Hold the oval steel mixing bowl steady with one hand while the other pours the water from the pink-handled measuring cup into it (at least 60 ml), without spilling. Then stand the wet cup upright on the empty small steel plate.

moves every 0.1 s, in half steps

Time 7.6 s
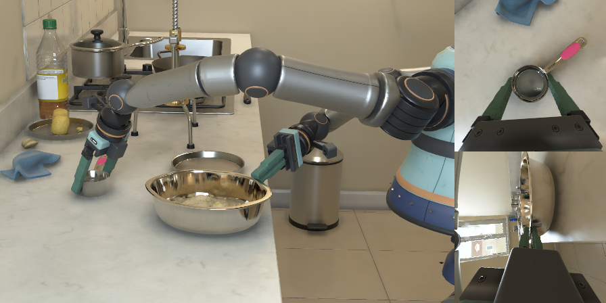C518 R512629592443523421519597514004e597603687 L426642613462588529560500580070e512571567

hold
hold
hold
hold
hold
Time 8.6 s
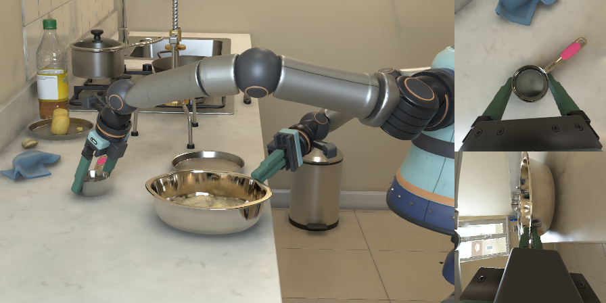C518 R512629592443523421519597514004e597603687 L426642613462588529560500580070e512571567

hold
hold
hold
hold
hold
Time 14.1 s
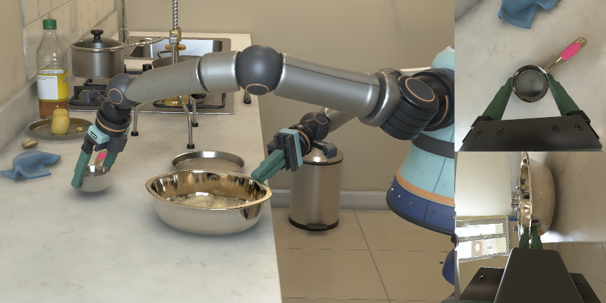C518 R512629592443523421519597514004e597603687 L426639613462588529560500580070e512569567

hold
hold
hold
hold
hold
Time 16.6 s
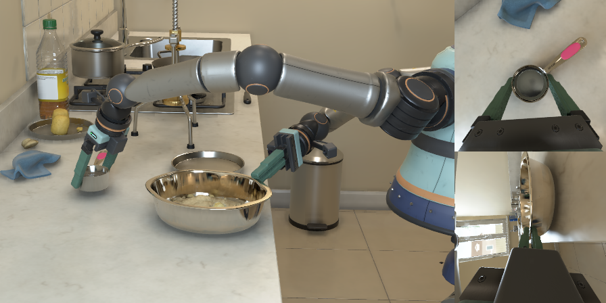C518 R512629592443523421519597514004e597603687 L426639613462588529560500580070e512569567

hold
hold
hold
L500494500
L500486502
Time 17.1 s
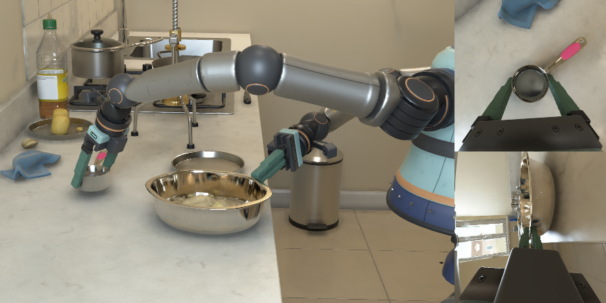C518 R512629592443523421519597514004e597603687 L426639613462588529560500580070e512569567

L500476502
L500466500
L504458498500498498500
L510454498500494498500
L518454496500490500500
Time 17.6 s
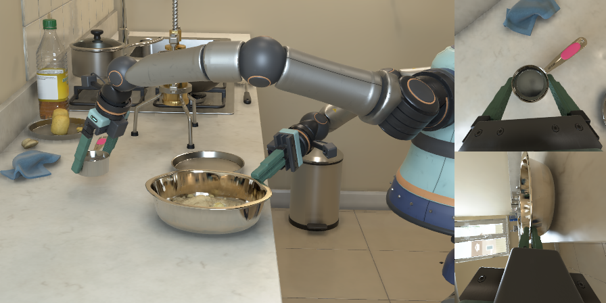C518 R512629592443523421519597514004e597603687 L427629613462588528558500581070e514565566

L528460492498486500500
L542472487500480498500
L552482483500474498500e532458462
L560492479500468500500e536454466
L566498477498466500500
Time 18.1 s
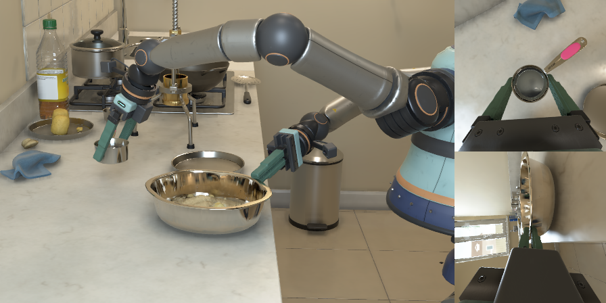C518 R512629592443523421519597514004e597603687 L439622608457588519540500592070e522553558

L568498477498464498500
L568498475500462498500
L568500473500464498500e540458494
L570500473500464498500e534472482
L568500475500464498500e528482478
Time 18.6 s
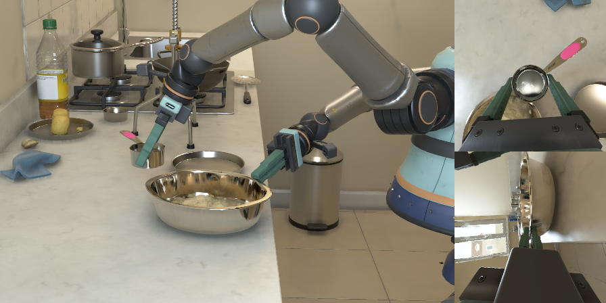C518 R512629592443523421519597514004e597603687 L457622601453588504507500600070e534540555

L568500475498462498500e524488478
L570500475498462500500e522496474
L570498475500464500500e520502470
L568498473500464498500e514508470
L568500473500464498500e510512470
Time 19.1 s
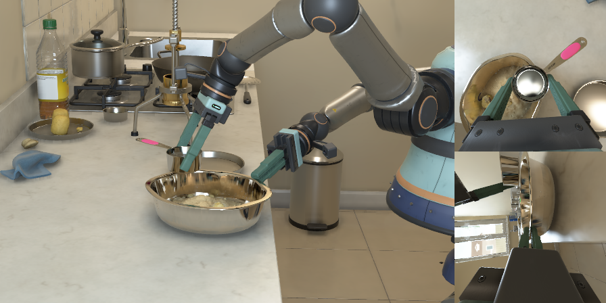C518 R512629592443523421519597514004e597603687 L474622594454588489476500597070e540539547

L564500477498466500500e504518470
L558498481498468500500e504512480
L548498483500474500500e508498492
L538500486500480498500e512490500
L526500490500486498500e508492502
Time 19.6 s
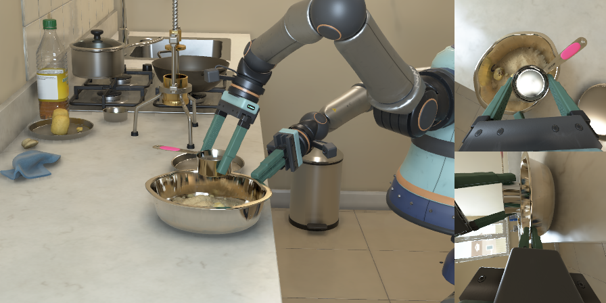C518 R512629592443523421519597514004e597604687 L491622588460588476448500586070e542540543

L516500494500492500500
hold
hold
hold
hold
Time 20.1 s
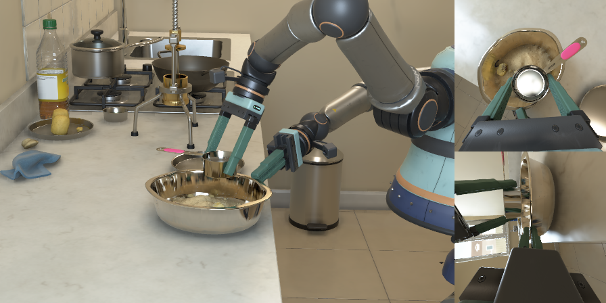C518 R512629592443523421519597514004e597603687 L493622587461588475445500584070e543539543

L502498502504500498500
L502498502508500494500
L502498504514500490500
L504498506520500486500
L504498506526500482500
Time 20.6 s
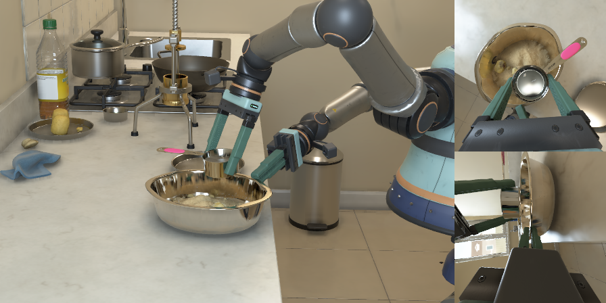C518 R512629592443523421519597514004e597603687 L493622588467593484445495583070e544543537

L502496506530500480500
L502496506530500480500
L504496504530500480500
L502494504530500480500
L502494504530500480500
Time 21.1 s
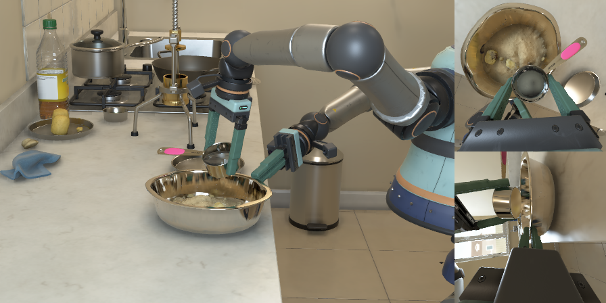C518 R512629592442523421519597514004e597603687 L494621589486598512443481580070e547554526

L502496502530500480500
L500496502530500480500
L500494502530500480500
L500494500530500480500
L500494498530500480500
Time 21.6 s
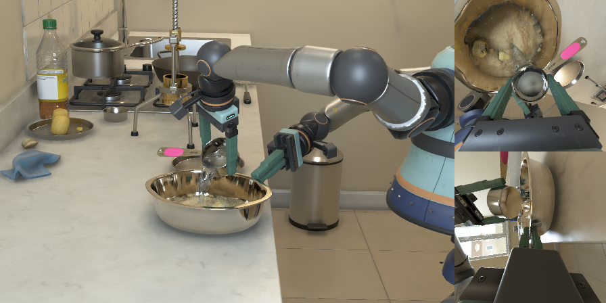C518 R512629592442523421519597514004e597603687 L494620589504591541438470573070e548562521

L498492498530500478500
L498490498530500480500
L498490498530500480500
L498490496530500480500
L496488496532500478500
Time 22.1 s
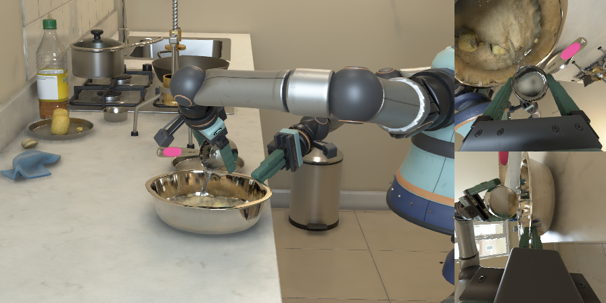C518 R512629592442523422519597514004e597603687 L494618588520573565431463562070e546569520

L496488496532500480500
L496490494530500480500
L496492494530500480500
L494492494530500480500
L494492494526500482500
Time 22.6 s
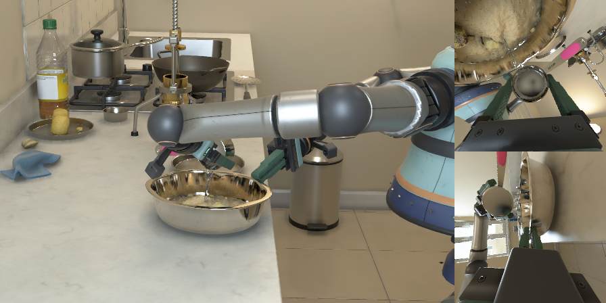C518 R512629592442523422519597514004e597603687 L492616586531546583424459551070e542576521

L496494494524500484500
L498496496518500488500
L498498498510500492500
hold
R500500500
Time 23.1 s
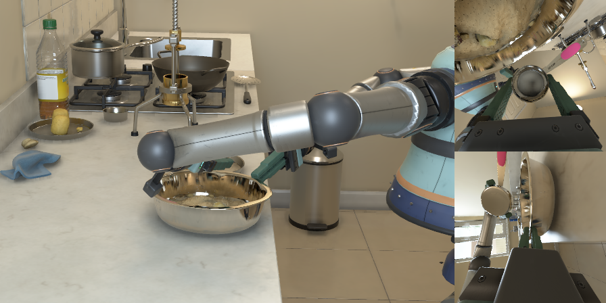C518 R512629592442523421519597514004e597603687 L492615585535530589420460545070e539579522

hold
hold
hold
hold
hold
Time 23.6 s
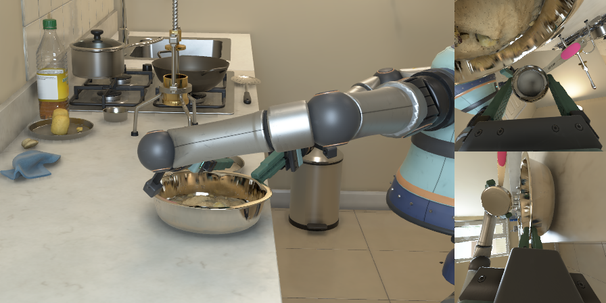C518 R512629592442523421519597514004e597603687 L492615585535531589420460545070e539579522

hold
hold
hold
hold
L500500500498500502500
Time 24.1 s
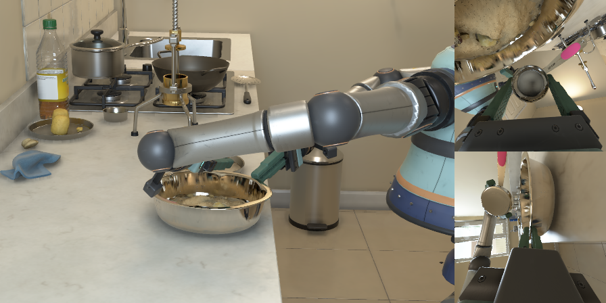C518 R512629592442523421519597514004e597603687 L492615585535531589420460545070e539579522

L502502500494500506500
L504504502486500510500
L504504504480500514500
L504506506474500518500e518488490
L504508506470500520500
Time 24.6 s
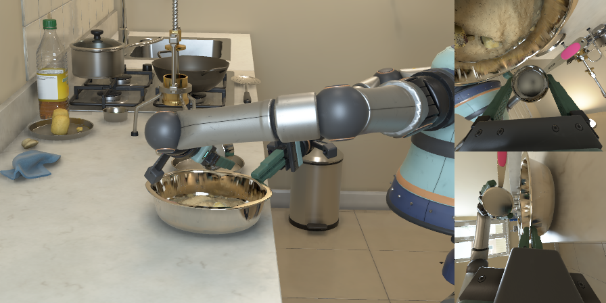C518 R512629592442523421519597514004e597603687 L493616586531547583424459551070e542576521

L504508506470500520500
L506510506470500520500
L504510506470500520500
L504510504470500520500
L504510504470500520500
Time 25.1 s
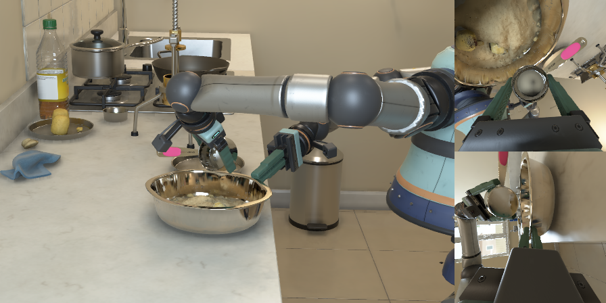C518 R512629592442523421519597514004e597603687 L494618588519574565432463563070e546570519

L502510502470500520500
L502510502470500520500
L502508502470500520500
L502506502470500520500
L500504502472500520500
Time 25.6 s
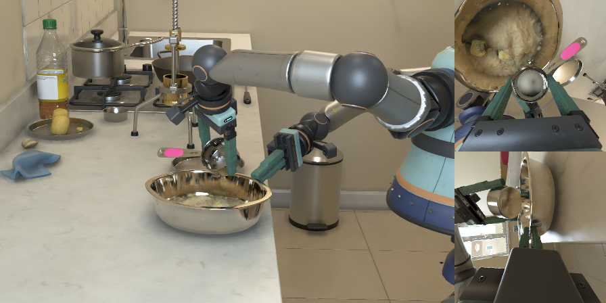C518 R512629592443523421519597514004e597604687 L494620589503592540438471573070e548562521

L498504506476506520500
L498504514478512520500
L496502524486518518500
L496500532492524516500
L494500540496530516500
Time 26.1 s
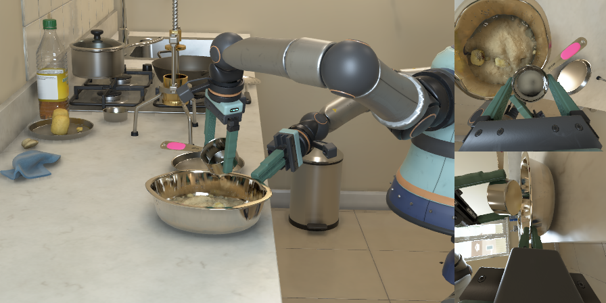C518 R512629592442523421519597514004e597603687 L493621594491597524454475585070e544560525

L493502544498532516500
L491502544498534514500
L491500544498534514500
L491500544498534516500
L491500544498532516500
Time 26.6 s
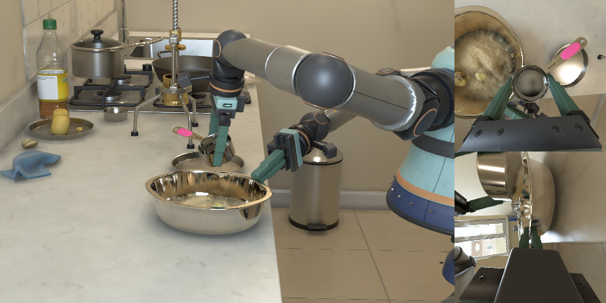C518 R512629592443523421519597514004e597603687 L491621606485596524487473596070e535566529

L491500544498532516500
L491502544498532514500
L491500544498534514500
L491500544500534516500
L491500544500532516500
